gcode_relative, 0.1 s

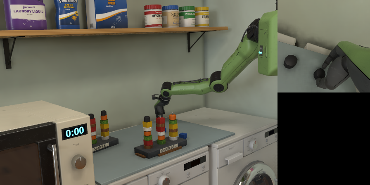R 518 -569 40, 0 0 -100, 30 -95 0, 16, tips 15 25 125, 15 68 125, 6 44 74, -10 40 66. Base. Camera 587 1205 508, 3 -99 -17, -100 -2 -5

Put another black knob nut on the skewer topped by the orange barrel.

G91 G1 X-0.9 Y0.3 Z-1.0 A0.0 B0.0 C0.4 S10.1
M100 (thumb) 0.0 1.9 0.0
M100 (index) 0.1 -1.3 0.0
